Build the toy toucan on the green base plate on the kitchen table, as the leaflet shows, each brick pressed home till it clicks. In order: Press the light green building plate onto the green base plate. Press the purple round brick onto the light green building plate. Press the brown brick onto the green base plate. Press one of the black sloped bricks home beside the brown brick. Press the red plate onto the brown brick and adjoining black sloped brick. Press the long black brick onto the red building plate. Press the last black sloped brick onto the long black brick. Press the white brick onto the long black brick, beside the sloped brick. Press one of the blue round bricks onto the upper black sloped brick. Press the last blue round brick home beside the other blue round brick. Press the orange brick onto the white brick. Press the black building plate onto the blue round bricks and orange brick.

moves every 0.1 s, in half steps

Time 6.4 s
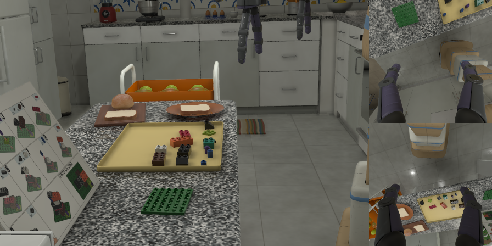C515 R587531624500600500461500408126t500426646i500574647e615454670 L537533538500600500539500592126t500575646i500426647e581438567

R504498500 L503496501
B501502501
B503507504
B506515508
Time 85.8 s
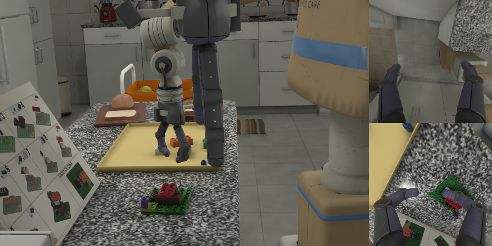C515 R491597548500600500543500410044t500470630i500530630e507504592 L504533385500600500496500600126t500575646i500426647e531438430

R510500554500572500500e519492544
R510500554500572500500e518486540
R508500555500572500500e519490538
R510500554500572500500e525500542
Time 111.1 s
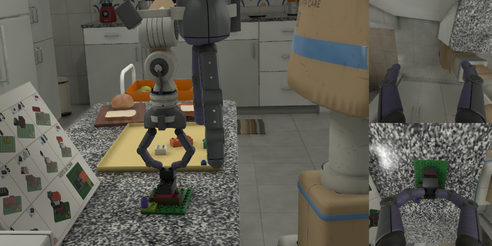C515 R488595525500600500598500482019t500481630i500517631e501499569 L504533385500600500496500600126t500575646i500426647e531438430

R503506501
R503508501
R502510499
R503514501
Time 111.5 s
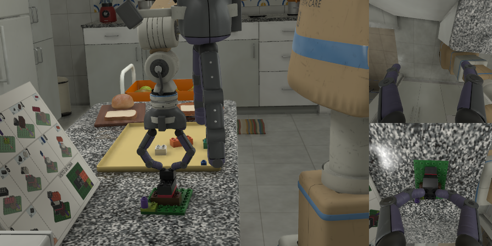C515 R488596524500600500598500482019t500481630i500517630e501499569 L504533385500600500496500600126t500575646i500426647e531438430

R503516501
R503512503
R503512503
R503514503
hold
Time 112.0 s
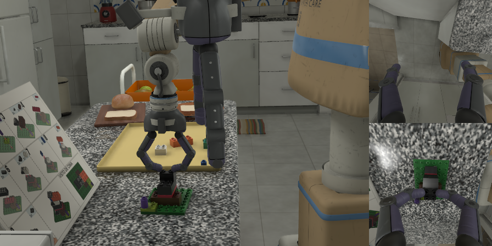C515 R488596524499600500598501482020t500481629i500518629e501500569 L504533385500600500496500600126t500575646i500426647e531438430

R503498503
hold
hold
hold
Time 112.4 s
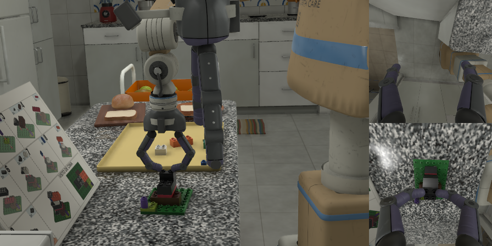C515 R488596525500600500598500482019t500481630i500517630e501500569 L504533385500600500496500600126t500575646i500426647e531438430

hold
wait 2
R503504503
R503508503
R503512503
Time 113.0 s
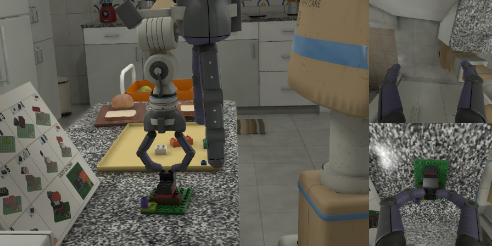C515 R488596525500600500598501482019t500481630i500517630e501500569 L504533385500600500496500600126t500575646i500426647e531438430

R503514503
R503516503
R503518503
R505520502
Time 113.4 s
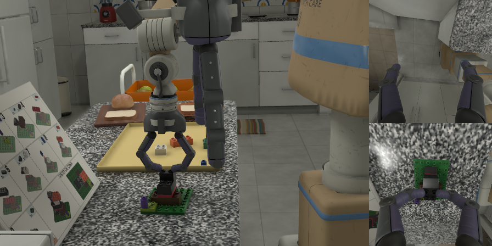C515 R488597525499600500598501482020t500481628i500518629e501500569 L504533385500600500496500600126t500575646i500426647e531438430

R505520502
R501498502500500500500
R503498501
hold
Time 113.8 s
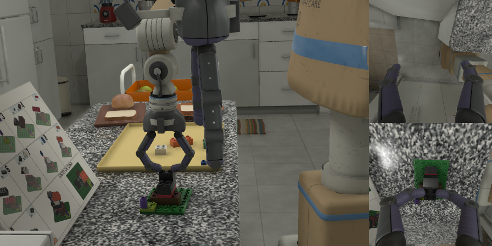C515 R487596525499600500598501482019t500481629i500517630e501500569 L504533385500600500496500600126t500575646i500426647e531438430

hold
hold
hold
R507500502499500498500t500508496i500486494
R507498502t500503499i500494498
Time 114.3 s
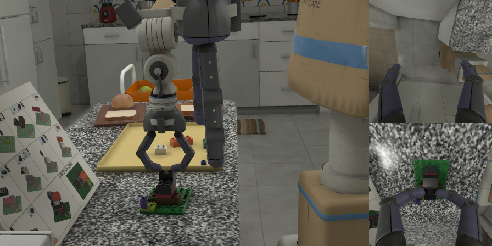C515 R487596525499600500598501482019t500481630i500517630e501500569 L504533385500600500496500600126t500575646i500426647e531438430

Rt500499500i500501500
Rt500497500i500503500
Rt500495500i500506500
R503496501t500488501i500512500
